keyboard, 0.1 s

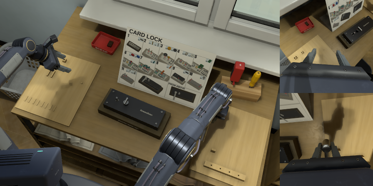R 310 1288 600, 0 100 0, 93 0 -37, 29. L -318 1184 816, 52 83 23, 40 0 -91, 68. Base. Camera 1413, 1 87 49, 100 -1 0

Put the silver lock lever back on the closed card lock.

R> a22 r7 w6 x29
